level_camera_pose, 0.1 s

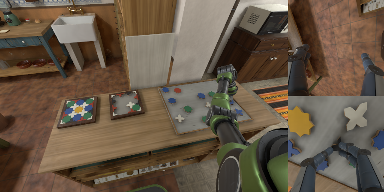R 548 662 566, -1 100 1, -80 -2 60, 14, tips 0 -16 145, 12 15 147, -12 15 147. L -509 849 -52, -44 90 4, 89 44 -9, 126, tips 0 75 145, 12 -74 147, -12 -74 146. Base. Head -12 47. Camera 1499, 0 73 68, 100 0 0
R637666392499600501420498560014t500500500i500500500m500500500 L373712237456590504589544491126t500500500i500500500m500500500 B500500500 E500500

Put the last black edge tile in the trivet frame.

R637666391499600501420498560000t500510496i500492497m500492497 Li500500499
